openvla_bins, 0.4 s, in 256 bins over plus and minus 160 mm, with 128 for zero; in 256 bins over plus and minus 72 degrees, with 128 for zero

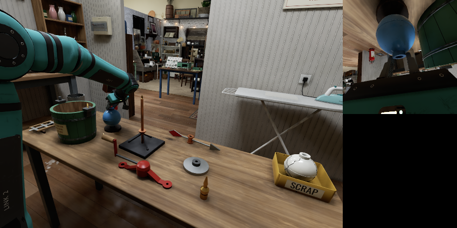R -352 -41 960, -61 49 62, -57 27 -78, 33. Camera 471, 5 -93 -36

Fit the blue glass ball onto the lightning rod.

142 80 100 127 137 131 54
